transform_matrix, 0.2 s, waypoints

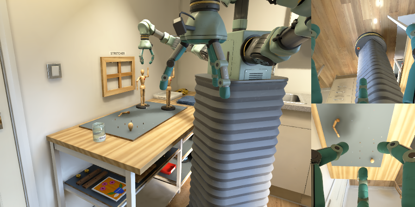R 367 -550 416, 0 0 -100, -30 95 0, 55, tips 0 -36 146, 31 18 146, -30 18 146. L 455 472 407, 0 1 -100, 91 -42 -1, 142, tips 0 82 147, 71 -41 147, -71 -41 147. Base. Camera 662 873 475, -25 -94 -24, -97 25 0
right matrix: -0.954 -0.299 -0.002 0.367 -0.299 0.954 -0.004 -0.550 0.003 -0.004 -1.000 0.416; gripper: 0.055; thumb: 0.000 -0.036 0.146; index: 0.031 0.018 0.146; middle: -0.030 0.018 0.146
left matrix: 0.422 0.907 -0.004 0.455 0.907 -0.422 0.006 0.472 0.003 -0.006 -1.000 0.407; gripper: 0.142; thumb: 0.000 0.082 0.147; index: 0.071 -0.041 0.147; middle: -0.071 -0.041 0.147
base: 0.000 0.000 0.000

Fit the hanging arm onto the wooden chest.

right matrix: -0.954 -0.299 -0.001 0.367 -0.299 0.954 -0.005 -0.550 0.002 -0.004 -1.000 0.416; index: 0.031 0.017 0.146; middle: -0.031 0.018 0.146
left matrix: 0.422 0.907 -0.004 0.455 0.907 -0.422 0.006 0.472 0.004 -0.006 -1.000 0.407
base: -0.002 -0.018 0.099
